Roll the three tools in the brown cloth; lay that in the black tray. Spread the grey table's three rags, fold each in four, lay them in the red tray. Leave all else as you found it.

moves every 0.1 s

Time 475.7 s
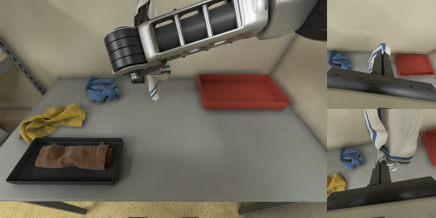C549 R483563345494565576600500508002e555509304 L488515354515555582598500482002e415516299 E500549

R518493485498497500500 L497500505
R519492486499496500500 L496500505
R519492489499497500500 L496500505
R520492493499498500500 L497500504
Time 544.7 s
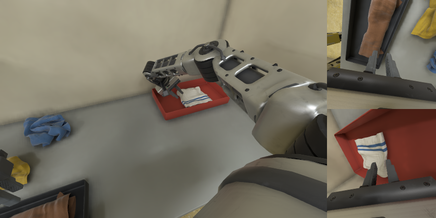C543 R521611395561576523429565473024e533539336 L413594274500600500454500589021e382547210 E465543

R498483498498500506500
R500480499497500510500
R500479499497499513500
R500479498497499515500
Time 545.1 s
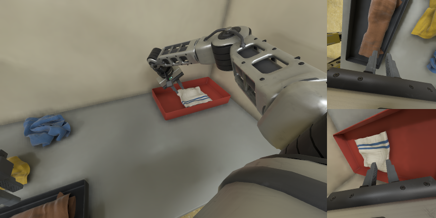C543 R520603395548585521420552470024e542532337 L413594274500600500454500589021e382547210 E465543

R501481498497499515503
R502483498497500515500
R504485498498501514504
R506486498498503514500
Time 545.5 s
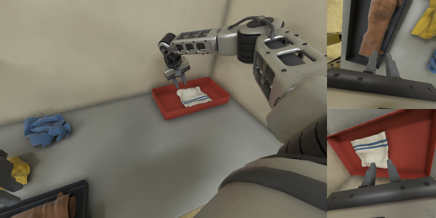C543 R521595394528594517411533469028e555527336 L413594274500600500454500589021e382547210 E465543

R508486498499504515500
R510486498499505515500
R511487498499505514500
R511489498499505513500
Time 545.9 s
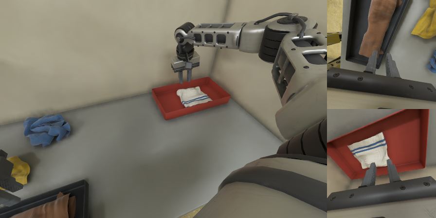C543 R526590393509599514404512475028e568526333 L413594274500600500454500589021e382547210 E465543

R511490498499505512503
R509491499499505511500
R506493499499504509500
R504496499
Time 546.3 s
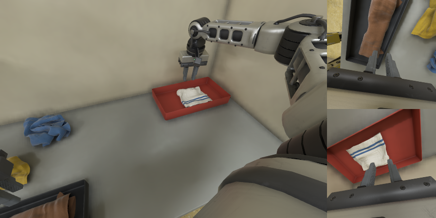C543 R529586393495599513402498481031e576526330 L413594274500600500454500589021e382547210 E465543

hold
R500500500
hold
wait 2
E508500
